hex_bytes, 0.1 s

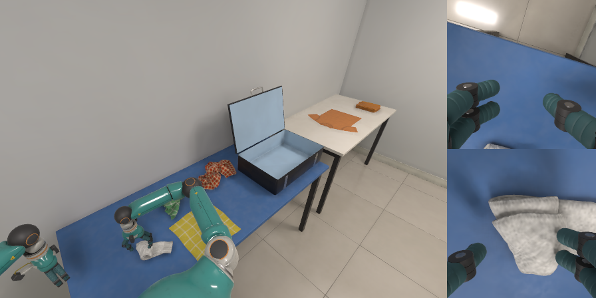R -411 953 589, 5 100 2, 97 -6 25, 66, tips 0 -42 145, 12 41 146, -12 40 146. L -611 808 390, 0 100 1, -81 0 58, 40, tips 0 29 146, 12 -28 146, -12 -28 146. Base. Camera 1011, -1 56 83, 100 1 0

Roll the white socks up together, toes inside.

7FE83080379D7F07D775C800800800800800800800800800800800800800800800ADB800800800800800800800800800800800800
